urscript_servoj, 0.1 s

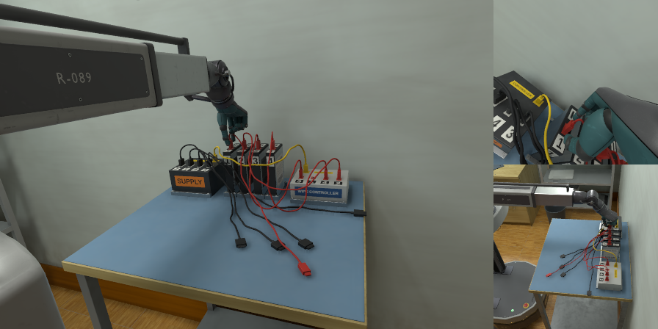R joints -2 88 185 0 -51 3, 825 40 177, 0 2 -100, 100 -1 0, 13, tips 14 25 122, 15 69 123, 6 37 89, -9 31 78, -18 32 69. Torso joints 700. Base. Camera 3 -329 386, 88 35 -31, 34 -94 -9
servoj([-0.0318, 1.5349, 0.185, -0.0068, -0.8860, 0.0533])
rq_move(219)
set_thumb([0.014, 0.025, 0.122])
set_index([0.015, 0.069, 0.123])
set_middle([0.006, 0.037, 0.089])
set_ring([-0.009, 0.031, 0.078])
set_little([-0.018, 0.032, 0.069])
set_torso([0.700])
set_base([0.000, 0.000, 0.0000])

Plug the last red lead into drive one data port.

servoj([-0.0788, 1.5497, 0.186, -0.1945, -0.9124, 0.1091])
rq_move(224)
set_thumb([0.015, 0.026, 0.122])
set_index([0.015, 0.068, 0.123])
set_middle([0.006, 0.038, 0.090])
set_little([-0.018, 0.033, 0.070])
set_base([0.000, 0.000, -0.0004])
